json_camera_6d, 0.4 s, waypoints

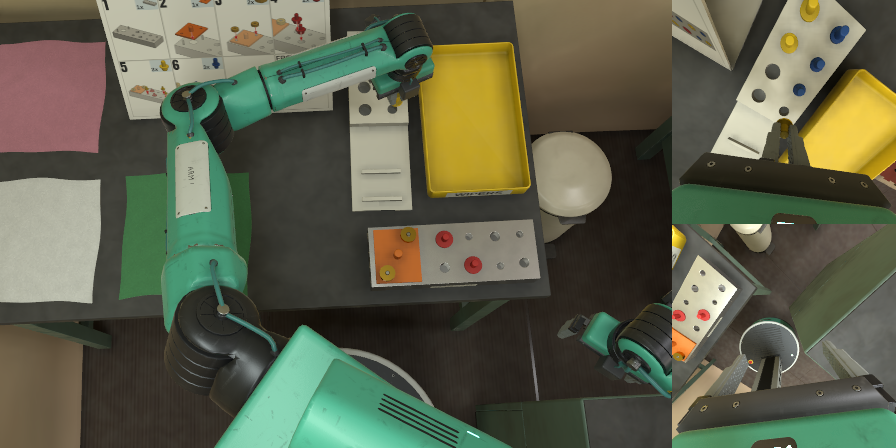R 410 202 1113, 0 26 97, 82 55 -15, 110. L 119 -250 1388, 0 26 97, 91 -40 11, 12. Base. Camera 2221, 0 -26 -97
{"right": {"position": [0.410, 0.202, 1.113], "rotation": [0.569, -0.794, 0.216, 0.823, 0.549, -0.146], "gripper": 0.110}, "left": {"position": [0.119, -0.250, 1.388], "rotation": [-0.413, -0.879, 0.239, 0.911, -0.399, 0.107], "gripper": 0.012}, "base": [0.000, 0.000, 0.000]}

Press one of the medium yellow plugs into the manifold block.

{"right": {"position": [0.411, 0.203, 1.113], "rotation": [0.569, -0.794, 0.214, 0.823, 0.550, -0.145], "gripper": 0.110}, "left": {"position": [0.159, -0.205, 1.346], "rotation": [-0.413, -0.878, 0.240, 0.911, -0.398, 0.109], "gripper": 0.000}, "base": [0.000, 0.000, 0.000]}
